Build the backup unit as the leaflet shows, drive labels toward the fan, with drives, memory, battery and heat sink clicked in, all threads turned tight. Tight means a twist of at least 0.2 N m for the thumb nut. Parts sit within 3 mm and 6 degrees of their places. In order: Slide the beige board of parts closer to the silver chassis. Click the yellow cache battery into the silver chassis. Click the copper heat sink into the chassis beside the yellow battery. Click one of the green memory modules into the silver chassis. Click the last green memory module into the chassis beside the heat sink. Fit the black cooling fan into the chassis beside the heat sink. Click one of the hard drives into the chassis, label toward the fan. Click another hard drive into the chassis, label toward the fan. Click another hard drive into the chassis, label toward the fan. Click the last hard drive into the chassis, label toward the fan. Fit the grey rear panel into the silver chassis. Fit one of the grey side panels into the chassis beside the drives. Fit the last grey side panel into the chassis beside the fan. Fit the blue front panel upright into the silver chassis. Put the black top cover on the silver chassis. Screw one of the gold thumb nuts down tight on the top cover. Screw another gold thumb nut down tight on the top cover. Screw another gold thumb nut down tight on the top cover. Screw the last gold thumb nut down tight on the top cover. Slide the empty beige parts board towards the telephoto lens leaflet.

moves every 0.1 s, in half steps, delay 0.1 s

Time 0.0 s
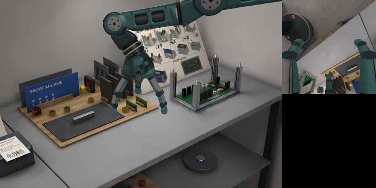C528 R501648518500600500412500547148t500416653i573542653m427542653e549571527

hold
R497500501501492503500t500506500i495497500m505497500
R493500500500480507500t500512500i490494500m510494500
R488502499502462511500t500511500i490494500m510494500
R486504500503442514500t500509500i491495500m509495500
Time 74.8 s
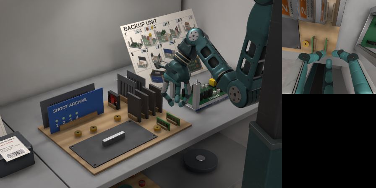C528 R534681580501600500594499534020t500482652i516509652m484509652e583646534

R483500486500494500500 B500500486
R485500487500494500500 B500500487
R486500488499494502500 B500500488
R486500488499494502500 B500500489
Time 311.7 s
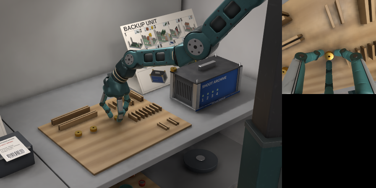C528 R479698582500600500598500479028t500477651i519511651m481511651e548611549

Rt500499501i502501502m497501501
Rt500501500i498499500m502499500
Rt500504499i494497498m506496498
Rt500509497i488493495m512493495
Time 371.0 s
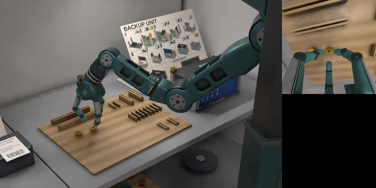C528 R459690563500600500600500501038t500473652i523514653m477514652e535655543

R500508500
hold
hold
R501512498
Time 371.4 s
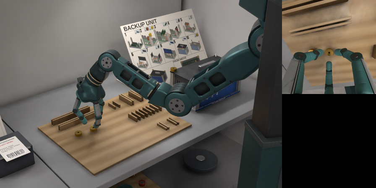C528 R459691563500600500600500501038t500473652i523514653m477514652e534659543

R501520498
R500528500
R500528500t500502500i497498500m502499500
R502526501i497498499m503498499
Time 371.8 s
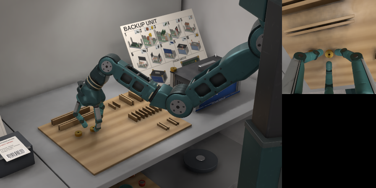C528 R459696563500600500600500500037t500473652i523513653m477513652e536660542

R502518501t500505498i492495497m508496497
R500510500t500500501i499499500m501500500
Rt500503499i495497498m504498498
Rt500499501i503502501m498501501
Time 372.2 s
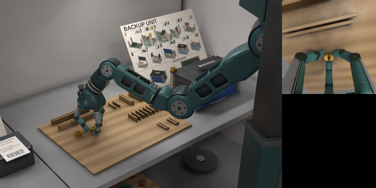C528 R459698563500600500600500500028t500477652i518511651m481511651e536661542

Rt500501500i498499500m502499500
Rt500505498i493496497m507496498
Rt500509496i487493494m512493494
Rm511494495
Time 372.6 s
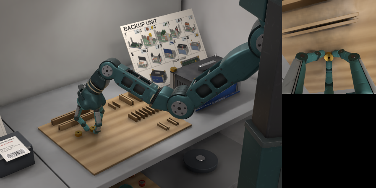C528 R459698563500600500600500501022t500479651i516509651m483510651e536661542

Rt500507497i490494495m510494495
Rt500507498
hold
hold
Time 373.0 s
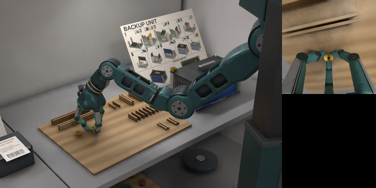C528 R459698563500600500600500501021t500480651i515509650m484509650e536661542

hold
R500488500
R500476500
R499470502
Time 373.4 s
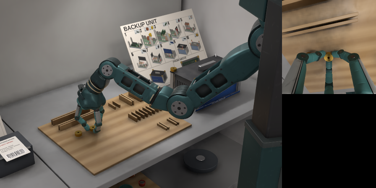C528 R459697563500600500600500501021t500480651i515509650m484509650e536661542

R502476501
R500484500
hold
hold
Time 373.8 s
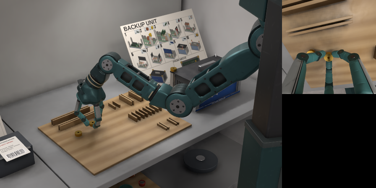C528 R459693563500600500600500501021t500480651i515509650m484509650e535659543

hold
R508488506
R519476515
R541466533500502500500
R561462549
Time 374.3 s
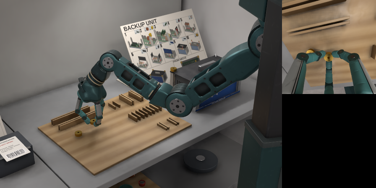C528 R461690565500600500600500501021t500480651i515509650m484509650e536660544

R576458562
R583458569
R587462572
R588462573
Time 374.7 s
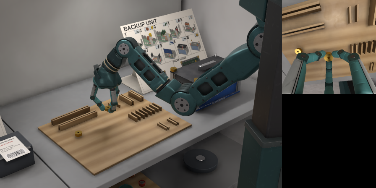C528 R475682575499600500600501500021t500480651i515509650m484509650e541662550

R589464571499502497500
R588466573
R588468573
R585468571
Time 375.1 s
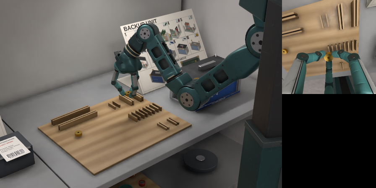C528 R492675590500600500600500499021t500480651i515509650m484509650e548662559

R576470569502502501500
R566470570502502504500
R564468576503504507500
R566464584505506511500
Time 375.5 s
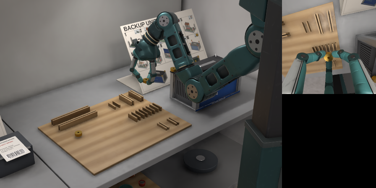C528 R510668606498600501600502498021t500480651i515509650m484509650e557659572

R571464588505506511500
R576466587506506509500
R577468585505506506500
R579472583505506503500
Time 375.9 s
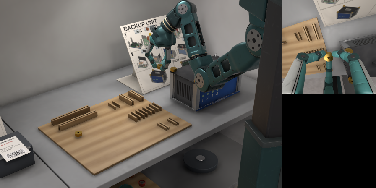C528 R522662622491600504599509494021t500480651i515509650m484509650e564656580

R583474581504504501500
R586478579504504501500
R588480577
R589484576504502498500
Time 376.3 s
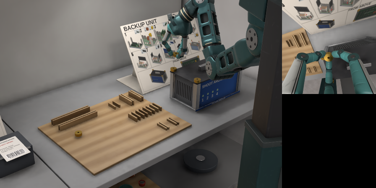C528 R539657639490599508599511491021t500480651i515509650m484509650e574649590

R592486571502502497500
R594492567502502494500
R598496565498500492500t500507497i490495496m510495496
R599502561497498491500
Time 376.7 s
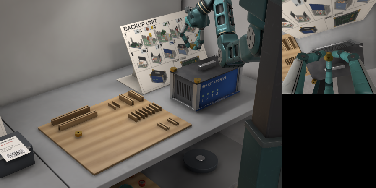C528 R557654654492599509599509490021t500480651i515509650m484509650e585641597

R597510550494496491500
R588518538494494491500
R569528523493494493500
R549536510492494494500
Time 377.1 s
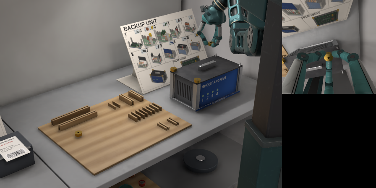C528 R577656665497600504600503493021t500480651i515509651m484509651e594630603

R526536501493496495500
R510528500
R501518498
hold
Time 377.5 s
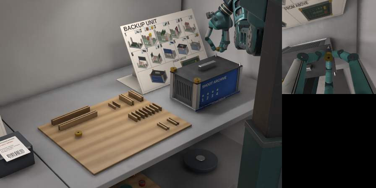C528 R584663666500600500600500495021t500480651i515509651m484509651e597628603

hold
hold
R494504508500498500500i489495495m510496496
R490508515i489495495
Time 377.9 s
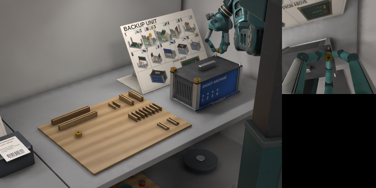C528 R584664666501600500600499495021t500480651i515509651m484509651e597629603

R490510515i489495495m510495495
R493512510
R498514503502500501500i490495495m510495495
R499514502
